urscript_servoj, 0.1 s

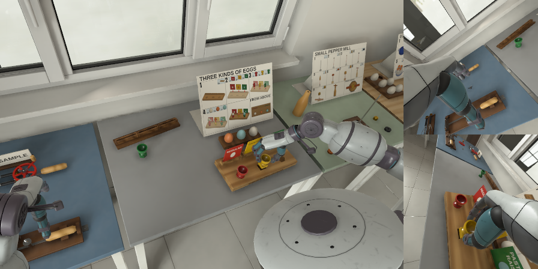R joints 101 83 -64 123 102 -58 -24, 595 -322 96, 1 0 -100, 51 86 0, 37, tips 22 27 153, 30 85 154, 5 85 155. L joints 49 71 25 122 74 -98 23, 580 507 261, 0 0 -100, -100 0 0, 119, tips 21 14 152, 30 -130 154, 6 -130 154. Torso joints 278. Base. Camera 110 311 1022, 57 -34 -75, -41 -91 10
servoj([1.7704, 1.4485, -1.1239, 2.1448, 1.7773, -1.0060, -0.4155]) # right
rq_move(176) # right
set_thumb([0.022, 0.027, 0.153]) # right
set_index([0.030, 0.085, 0.154]) # right
set_middle([0.005, 0.085, 0.155]) # right
servoj([0.8484, 1.2305, 0.4291, 2.1335, 1.2959, -1.7136, 0.3999]) # left
rq_move(0) # left
set_thumb([0.021, 0.014, 0.152]) # left
set_index([0.030, -0.130, 0.154]) # left
set_middle([0.006, -0.130, 0.154]) # left
set_torso([0.278])
set_base([0.000, 0.000, 0.0000])

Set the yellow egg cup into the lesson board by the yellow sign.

servoj([1.7659, 1.4454, -1.1252, 2.1439, 1.7763, -1.0027, -0.4359]) # right
rq_move(207) # right
set_thumb([0.022, 0.052, 0.147]) # right
set_index([0.029, 0.070, 0.150]) # right
set_middle([0.006, 0.075, 0.152]) # right
set_base([0.000, 0.000, 0.0001])
